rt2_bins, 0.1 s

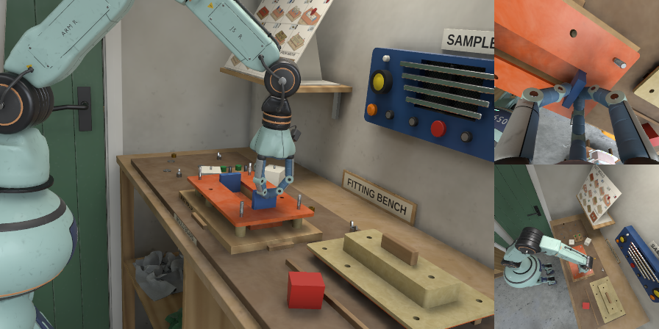R 460 -201 115, -3 7 -100, -2 -100 -7, 7, tips 0 -17 146, 6 7 143, -5 7 144. Base. Camera -24 -1075 475, 43 86 -29, 90 -43 6

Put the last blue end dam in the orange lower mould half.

0 128 128 126 128 128 128 255 128 128 128 128 128 128 128 128 128 128 128 128
